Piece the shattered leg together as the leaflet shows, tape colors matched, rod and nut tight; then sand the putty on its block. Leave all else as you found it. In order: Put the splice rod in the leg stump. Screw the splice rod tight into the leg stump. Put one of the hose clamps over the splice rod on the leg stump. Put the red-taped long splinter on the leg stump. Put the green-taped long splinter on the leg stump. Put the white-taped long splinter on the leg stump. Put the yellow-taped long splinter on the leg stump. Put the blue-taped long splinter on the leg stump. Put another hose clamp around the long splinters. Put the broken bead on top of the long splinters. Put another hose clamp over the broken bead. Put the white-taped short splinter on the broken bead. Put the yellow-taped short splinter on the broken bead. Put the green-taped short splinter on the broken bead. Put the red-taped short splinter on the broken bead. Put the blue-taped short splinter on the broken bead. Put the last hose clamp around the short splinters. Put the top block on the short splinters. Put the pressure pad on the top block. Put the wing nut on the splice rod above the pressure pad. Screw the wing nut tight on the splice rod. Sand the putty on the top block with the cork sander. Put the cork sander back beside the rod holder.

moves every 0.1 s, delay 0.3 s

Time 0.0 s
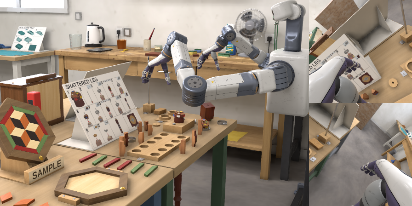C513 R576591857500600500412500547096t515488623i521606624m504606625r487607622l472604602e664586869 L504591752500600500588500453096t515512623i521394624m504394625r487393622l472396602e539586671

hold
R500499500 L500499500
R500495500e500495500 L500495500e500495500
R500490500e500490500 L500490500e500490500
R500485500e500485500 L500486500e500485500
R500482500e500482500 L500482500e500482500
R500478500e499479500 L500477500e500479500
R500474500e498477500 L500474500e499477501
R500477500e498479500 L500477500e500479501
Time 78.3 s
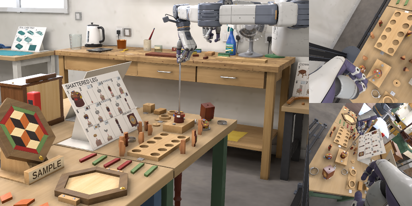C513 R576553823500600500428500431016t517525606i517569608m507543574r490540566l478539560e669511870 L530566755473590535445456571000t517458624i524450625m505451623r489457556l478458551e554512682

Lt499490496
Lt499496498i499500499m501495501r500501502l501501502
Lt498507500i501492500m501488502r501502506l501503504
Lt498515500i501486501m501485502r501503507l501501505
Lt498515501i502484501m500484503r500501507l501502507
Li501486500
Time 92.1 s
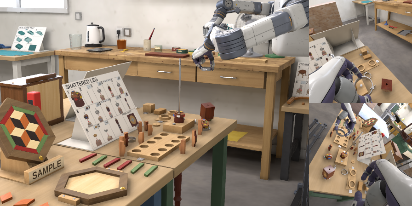C513 R577553823500600500428500431016t517525606i517569608m507543574r490540566l478539560e669511870 L558571751527589537581500441029t515486624i515428625m507455563r490458556l478459551e567533635

L460482507500514500500
L457497515500513500500e485500530
L462508518500511500500e486504532
L469512516500509500500
L481519510500506500500
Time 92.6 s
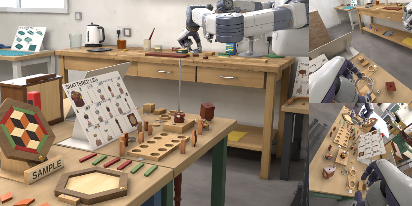C513 R577553823500600500428500431016t517525606i517569608m507543574r490540566l478539560e669511870 L543553747535589529564500423029t516486625i515428625m507455563r490457556l478459551e564521635

L491526504
L497533501
L500538500
L500543500
L500546500e505520502
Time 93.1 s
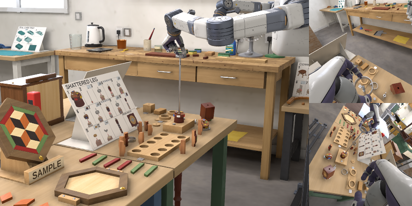C513 R577553823500600500428500431016t517525606i517569608m507543574r490540566l478539560e669511870 L530560754539589524552500415029t516486625i515428625m507455563r490457556l478459551e560526648

L500547500e505519503
L500547500
L500547500
L500546500
L500546500
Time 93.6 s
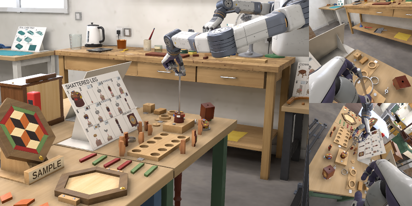C513 R577553823500600500428500431016t517525606i517569608m507543574r490540566l478539560e669511870 L529583754539589524553500415029t516486625i515428625m507455563r490457556l478459551e562536649

L500545499
L501541500e507518509
L500537500e506515509
L500530500
L500524500
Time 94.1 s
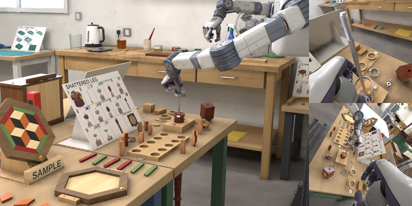C513 R577553823500600500428500431016t517525606i517569608m507543574r490540566l478539560e669511870 L529607754539589524553500415029t516486625i515428625m507455563r490457556l478459551e566549654

L500518500
L500513500
hold
L500501500
hold
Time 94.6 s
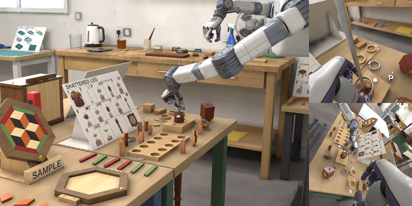C513 R577553823500600500428500431016t517525606i517569608m507543574r490540566l478539560e669511870 L530622754539589524553500415029t516486625i515428625m507455563r490457556l478459551e569556658

hold
L499501500498500500500
L498502500496500499500
L498502501494500498500
L499502501494500497500
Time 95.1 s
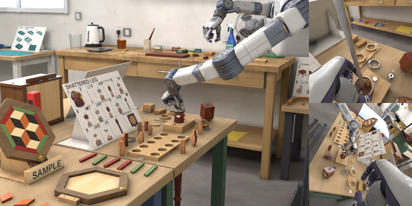C513 R577553823500600500428500431016t517525606i517569608m507543574r490540566l478539560e669511870 L529623754539589524553500415029t516486625i515428625m507455563r490457556l478459551e569557659

L499501501496500498500
L499501501497500499500
L500502500
L500503500
hold
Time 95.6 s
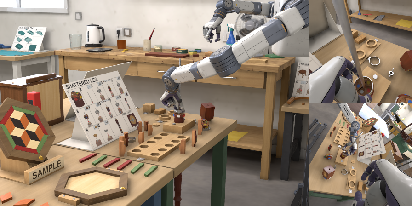C513 R577553823500600500428500431016t517525606i517569608m507543574r490540566l478539560e669511870 L529624754542589517553491416029t516486625i515428625m507455563r490457556l478459551e567555662

L501502500
L501503500
hold
hold
L500503499
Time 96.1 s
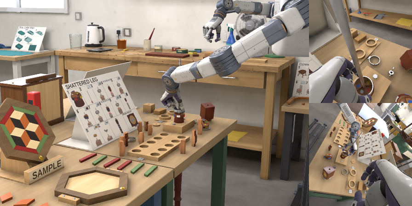C513 R577553823500600500428500431016t517525606i517569608m507543574r490540566l478539560e669511870 L529625754542590516553490416029t516486625i516428625m507455563r490457556l478459551e567555663

L500504499
L500505499
L500505500
hold
hold
L501505500
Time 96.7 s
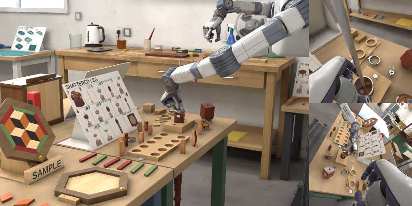C513 R577553823500600500428500431016t517525606i517569608m507543574r490540566l478539560e669511870 L529625754542590516553491416029t516486625i516429625m507455563r490457556l478459551e567555663

hold
L501505499
L501505499
L501506499
hold
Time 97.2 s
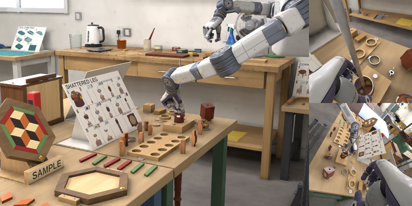C513 R577553823500600500428500431016t517525606i517569608m507543574r490540566l478539560e669511870 L529626754541590516553491416029t517486625i516429625m507455563r490457556l478459551e568555664

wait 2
L500503499
L500500499
L501498499
L501497499
L500495500
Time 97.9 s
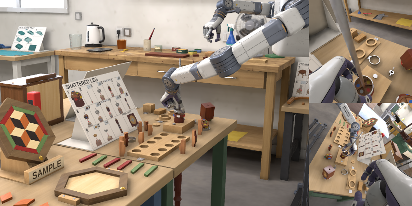C513 R577553823500600500428500431016t517525606i517569608m507543574r490540566l478539560e669511870 L529626754542590516553491415029t517486625i516429625m507455563r490457556l478459551e568555664

L500493500
L500493500
L500495500
L500497501
hold
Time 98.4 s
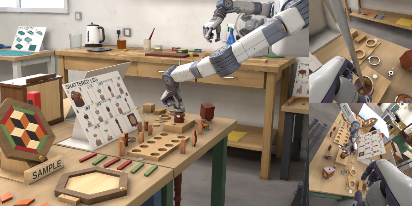C513 R577553823500600500428500431016t517525606i517569608m507543574r490540566l478539560e669511870 L529623754542590516553490416029t517486625i515428625m507455563r490457556l478459551e567554663

hold
hold
L500502501498500499500
L499504501496500498500
L499505502494500497500
L499505502493500497500e495493514
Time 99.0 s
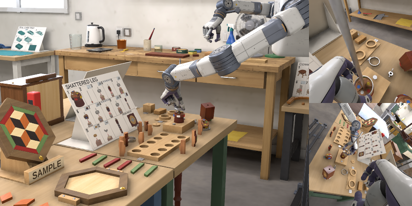C513 R577553823500600500428500431016t517525606i517569608m507543574r490540566l478539560e669511870 L529622754542590515553490416029t517486625i515428625m507455563r490457556l478459551e567554662

L499505502493500498500e495492514
L498504502494500498500
L499504502496500498500
L499503501497500499500
L500503500498500500500
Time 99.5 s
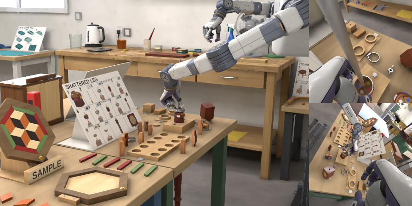C513 R577553823500600500428500431016t517525606i517569608m507543574r490540566l478539560e669511870 L529625754546589506552478417029t517486625i515429625m507455563r490457556l478459551e565551668

L501504500
hold
L502503500
L502503500
hold
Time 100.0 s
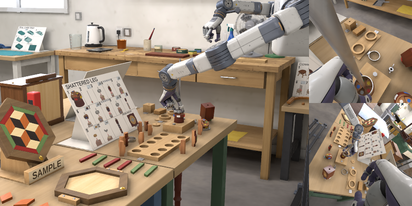C513 R577553823500600500428500431016t517525606i517569608m507543574r490540566l478539560e669511870 L528626755547588503552475418029t516486625i515428625m507455563r490457556l478459551e564551672

L501503498
hold
L500504498
L500505498
hold
L501504499
L501505500
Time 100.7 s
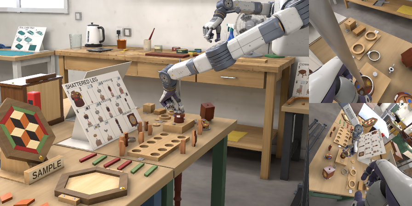C513 R577553823500600500428500431016t517525606i517569608m507543574r490540566l478539560e669511870 L528627755547588503552475418029t516486625i516428625m507455563r490457556l478459551e565551672

L501506499
hold
L502505498
L502506498
L502507498
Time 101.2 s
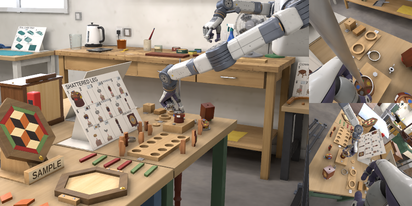C513 R577553823500600500428500431016t517525606i517569608m507543574r490540566l478539560e669511870 L528627755547588503552476418029t516486625i516429625m507455563r490457556l478459551e565551673

hold
L501507498
hold
hold
hold
L502505498
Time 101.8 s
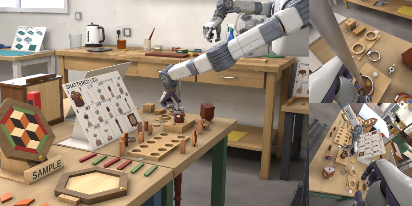C513 R577553823500600500428500431016t517525606i517569608m507543574r490540566l478539560e669511870 L528627755546588503552476418029t516486625i516429625m507455563r490457556l478459551e565552673

L502503498
L501501498
L501500498
hold
hold
hold
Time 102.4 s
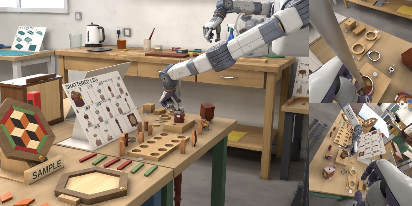C513 R577553823500600500428500431016t517525606i517569608m507543574r490540566l478539560e669511870 L528627755547588503552475418029t516486625i516429625m507455563r490457556l478459551e565551672

L501501498503500501500
L501500497507500502500
L501499497510500502500
L501499497511500502500
L500499498508500502500
L500500499506500501500
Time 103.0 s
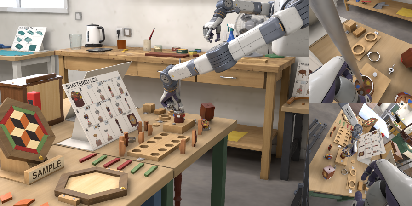C513 R577553823500600500428500431016t517525606i517569608m507543574r490540566l478539560e669511870 L529627755546589507552480417029t516486625i516428625m507455563r490457556l478459551e565552670

L500501500
L500503500
L500503501
L500503500
L500502500
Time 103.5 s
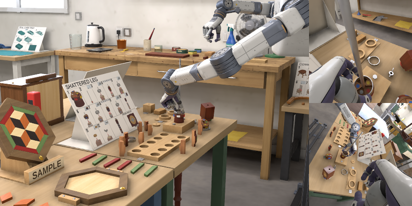C513 R577553823500600500428500431016t517525606i517569608m507543574r490540566l478539560e669511870 L529627754544588518552492415029t516485625i515428625m507455563r490457556l478459551e568557665

hold
hold
Lt500492499i500507499
Lt500499500i500501500
Lt500502500i500498500
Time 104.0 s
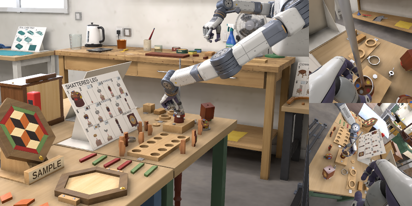C513 R577553823500600500428500431016t517525606i517569608m507543574r490540566l478539560e669511870 L529627754543588518552492415029t516485625i515428625m507455563r490457556l478459551e569557665

Lt500504500i500496500
Lt500509500i500487500m500501503r500501502l500501502
Lt499508500i500485500m500501506r500502506l501503503
Lt499503500i500490500m500500506r500502506l501502505
Li500498500m500500506r500502504l500501503
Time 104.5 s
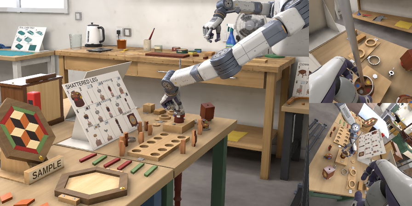C513 R577553823500600500428500431016t517525606i517569608m507543574r490540566l478539560e669511870 L529628754544588518552492415034t516489625i515424625m507455563r490457556l478459551e569557665

Lm500500506r500501503l500500502
Lt500499500r500500502l500500502
Lr500500502
Lr500500502l501500502
Lr500500502
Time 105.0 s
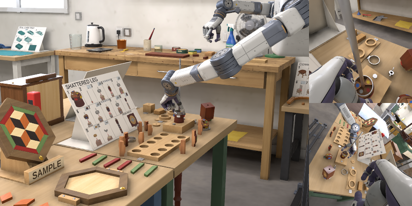C513 R577553823500600500428500431016t517525606i517569608m507543574r490540566l478539560e669511870 L529628754544588518552492415044t515494625i515413626m507456573r490460563l478461556e569557665

L499499500l500500502
L496495498500500501500
L490490496500500502500
L483486493499500503500
L480484488499500503500
L487479477498500504500e494483478
L496472466498501505500
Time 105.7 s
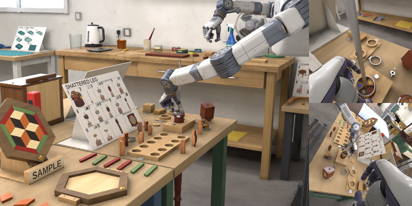C513 R577553823500600500428500431016t517525606i517569608m507543574r490540566l478539560e669511870 L527626754542589518553492415044t515493625i515413626m506456574r490460566l478461560e568556665

L508468459498501506500
L515467457497501505500
L518466456497500505500
L519467457498501505500
L518468458498501505500e517474453
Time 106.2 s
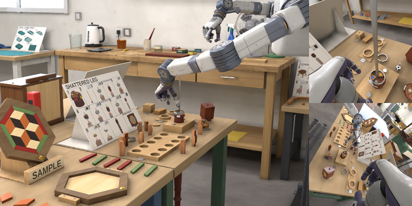C513 R577553823500600500428500431016t517525606i517569608m507543574r490540566l478539560e669511870 L522614741535593515552494415044t515493625i515413626m506456574r490460566l478461560e567548650

L518468458498501505500e520474456
L518467457497501505500
L518467457497501505500
L518466457498501505500
L518468457498501504500
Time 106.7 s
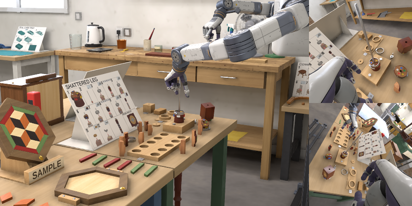C513 R577553823500600500428500431016t517525606i517569608m507543574r490540566l478539560e669511870 L531596718525596511553496415044t515493625i515413626m506456574r490460566l478461560e575535624

L517467457498501504500
L517468457497501505500
L518467457497500505500
L518468458498500505500
L517469459498501505500
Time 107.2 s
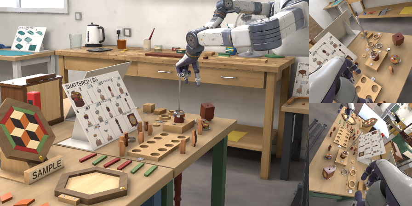C513 R577553823500600500428500431016t517525606i517569608m507543574r490540566l478539560e669511870 L540579695516599507552498414044t515493625i515413626m506456574r490460566l478461560e592524605

L516472462498501504500
L514474466498501504500
L511478471499501503500
L509482476499500502500
L508485481499500502500
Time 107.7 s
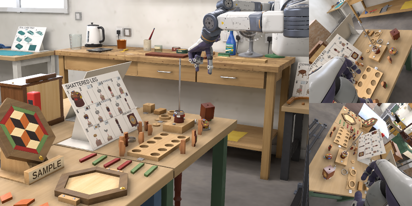C513 R577553823500600500428500431016t517525606i517569608m507543574r490540566l478539560e669511870 L549563673506600502551499414044t515493625i515413626m506456574r490460566l478461560e615513593

L506489486
L504492489499500501500
L502496494
hold
hold
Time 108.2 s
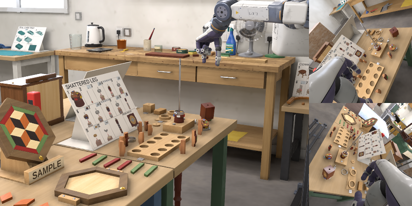C513 R577553823500600500428500431016t517525606i517569608m507543574r490540566l478539560e669511870 L554554662501600501551500414044t515493625i515413626m506456574r490460566l478461560e628508590

B500500499
B500500491
B500500475
B500500458
B500500445
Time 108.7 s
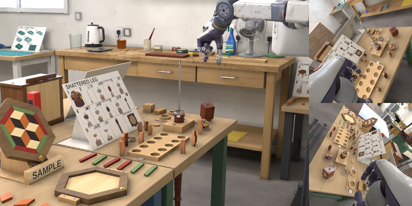C513 R577553823500600500427500431016t517525606i517569608m507543574r490540566l478539560e669511870 L554553660500600500551500414044t515493625i515413626m506456574r490460566l478461560e630508590

B500500437
B500500436
B500500439
B500500447
B500500460
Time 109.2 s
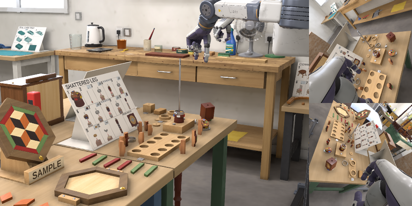C513 R594553837500600500417500444016t517525606i517569608m507543574r490540566l478539560e693511867 L544553680500600500536500407044t515493625i515413626m506456574r490460566l478461560e607508597

B500500476
hold
hold
hold
hold
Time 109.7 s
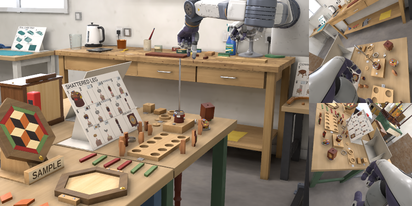C513 R614553847499600500408500460016t517525606i517569608m507543574r490540566l478539560e717511860 L538553702500600500519500402044t515493625i515413626m506456574r490460566l478461560e585508610

hold
hold
Lt500501500i500498500m500500503
Lt500506500i503492500m499498518
Lt500513500i506487500m498483538
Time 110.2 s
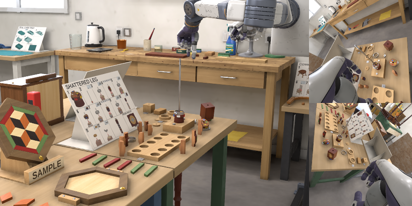C513 R614553847500600500409500460016t517525606i517569608m507543574r490540566l478539560e717511860 L538553701500600500519500402044t515493625i515413626m506456574r490460566l478461560e585508609

Lt500516499i506488500m499450545
Lt500512498i505490498m501446531
Lm502464511
Lm501480500
Li501496499
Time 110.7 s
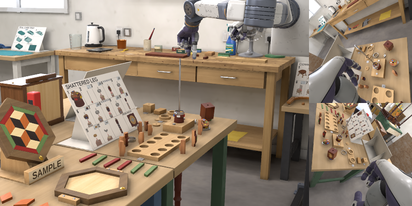C513 R614553847500600500409500460016t517525606i517569608m507543574r490540566l478539560e717511860 L538553701500600500519500402072t515506625i521400626m504438615r490460566l478461560e585508609

hold
hold
hold
R500500500500495500500 L506499507500505500500t500496501i500503501m500503500
R500500500500490500500 L513499515500510499500t500484501i500513501m500513500
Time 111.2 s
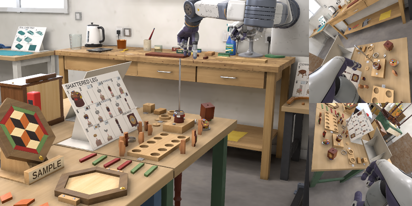C513 R614553847500600500409500460016t517525606i517569608m507543574r490540566l478539560e717511860 L538553701500600500519500402096t515512623i523396625m506394625r490460566l478461560e585508609

R500500501500486500500 L522498526500517498500
R500501501500483500500 L528497535500522498500t500488500i500509499m500512500
R500501501500484499500 L533496541500526497500t500488500i500508499m500512500
R500500501499486499500 L535496542499528497500t500486500i500511500m500512500
R500500500499490500500 L536496543499529497500t500486500i500512500m500512500
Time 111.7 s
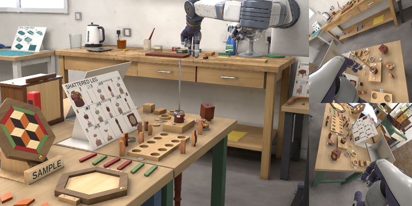C513 R614553847500600500414500449016t517525606i517569608m507543574r490540566l478539560e715511861 L543552707501600500505500400078t515499625i523407626m506405625r490460566l478461560e581509612

R500500500500494500500 L536497543499528497500t500490500i500512500m500512500e455511546
L537496544499528497500t500501500i500501500m500501500e456509553
R501500500500499500500 L537496543499528497500t500496499i500502499m500502499r500500499l501500499e459509560
L536498543499529497500t500501500i500501500m500501500r500499500l501500500e463510568
L533501541498529498500t500494500i500505500m500505500r500500499l500500499e469508571
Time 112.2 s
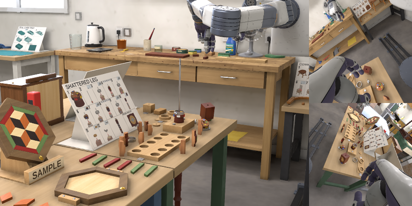C513 R614553847500600500427500431016t517525606i517569608m507543574r490540566l478539560e711510863 L561551729505600497457499410043t515480624i523423625m506423625r490460566l478461560e558516631

L525508533498530498500t500498500r500500501l500500501
L517517523498531498500t500497500i500501500m500501500l500499500
L505528510498531498500t500492498i500503499m500503499r500500499l500499499
L494537499497530499500t500498500i500501500m500501500r499500500l501500500
L485543490497529499500t500495499i500504500m500503500r500500498l500500499
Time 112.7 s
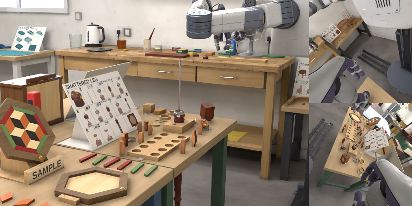C513 R615553847500600500428500431016t517525606i517569608m507543574r490540566l478539560e711511863 L578551749506599490417500444035t515477624i523427625m506427625r490460565l479461559e541521665

L480547486497528500500t500505501i500500501m500500501r500500501l500501501e503516512
L478549484497529500500e503514509
L478549483498529501500l500500501e504515510
L479550483498529501500e502509511
L479548483497528501500e499499512
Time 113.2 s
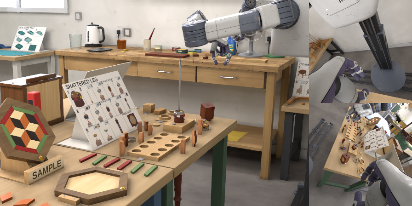C513 R615553847500600500428500431016t517525606i517569608m507543574r490540566l478539560e711510863 L575570748501599483400500494028t515473624i523430625m506430625r490460565l479461559e540530679

L478549483497529501500e498494515
L478547483498528502500e500500514
L480545484498527502500e502506511
L482541485498524502500e503510509
L485536488499521502500
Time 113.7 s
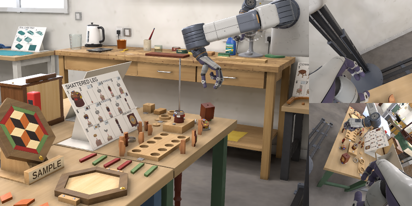C513 R615553847500600500428500431016t517525606i517569608m507543574r490540566l478539560e711510863 L563596739491598480410501544033t515477624i523429626m506429625r490460566l478461560e541533685

L488531490499518501500
L492526494500512501500
L496521497500505501500
L498516498
L500510499
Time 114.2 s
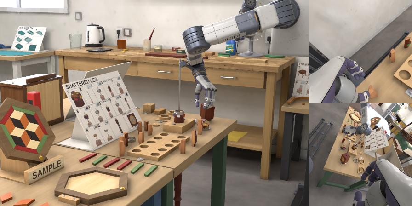C513 R615553847500600500428500431016t517525606i517569608m507543574r490540566l478539560e711510863 L554616732481597483436500577033t515477624i523429626m506429625r490460566l478461560e542538690

L501505500
hold
hold
hold
L499505500t500497500i500503500m500502500
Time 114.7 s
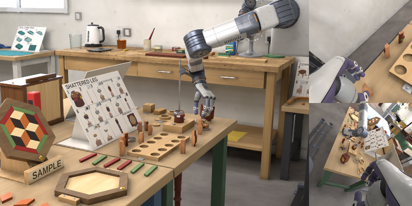C513 R615553847500600500428500431016t517525606i517569608m507543574r490540566l478539560e711510863 L553624731479597484439500579033t515477624i523429626m506429625r490460566l478461560e544541691

L499510500t500492499i500505499m500504499r500500498l501500498
L499511500500499499500t500497500i500502500m500502500r500500499l501500500
L499509500t500501500i500499500r500500501
L500508500m500499500r500500501l500500501
L500508500
L500507500
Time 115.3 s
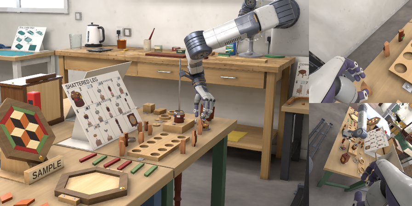C513 R615553847500600500428500431016t517525606i517569608m507543574r490540566l478539560e711510863 L552627731480597484438500579026t515473624i523432625m506432625r490460565l479461559e544543692

L500506500
hold
hold
hold
Lt500496500i500505500m500504500
